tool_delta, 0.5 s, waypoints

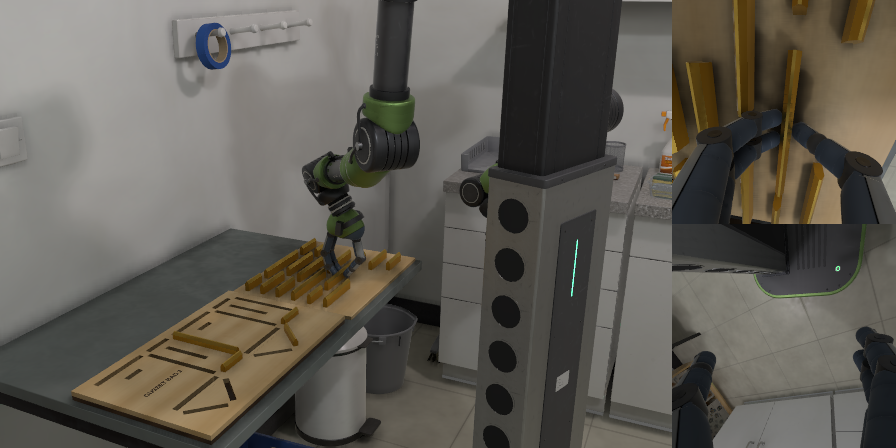R 432 680 1596, 19 96 -20, -65 28 70, 126, tips 0 -75 146, 12 74 147, -12 74 147. L 9 653 1602, -10 99 5, 89 11 -44, 9, tips 0 16 145, 12 -10 147, -12 -10 147. Base. Camera 1484, 0 32 95, 100 1 0

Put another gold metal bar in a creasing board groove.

R500500500i500500500m500500500 L498497473500500501491t500471484i500522488m500524487 B500500500
